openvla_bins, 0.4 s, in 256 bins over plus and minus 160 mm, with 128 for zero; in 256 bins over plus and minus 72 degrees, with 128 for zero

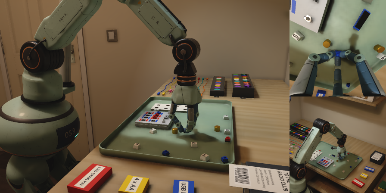R 135 105 800, 4 96 26, 93 6 -36, 7, tips 0 -14 146, 10 8 146, -6 4 143. Base. Camera 352, -4 -96 -27

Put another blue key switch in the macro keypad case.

103 98 140 128 141 131 0 128 128 128 128 128 128 128 128 128 128 128 128
